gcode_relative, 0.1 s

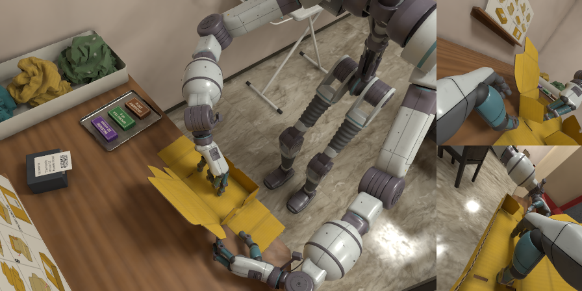R 696 -48 802, 18 -1 -98, 5 100 0, 67, tips 21 -2 153, 22 116 155, 8 54 93. L 785 165 819, -30 -87 -40, -92 38 -13, 60, tips 21 -18 154, 30 -98 155, 6 -98 155. Base. Camera 1148 366 1895, -43 -38 -82, -76 64 10

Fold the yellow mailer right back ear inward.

T1 G91 G1 X0.0 Y0.0 Z0.0 A0.0 B0.0 C0.0 S51.5
T2 G91 G1 X-0.3 Y-11.4 Z-1.5 A-0.2 B-0.2 C0.9 S60.4
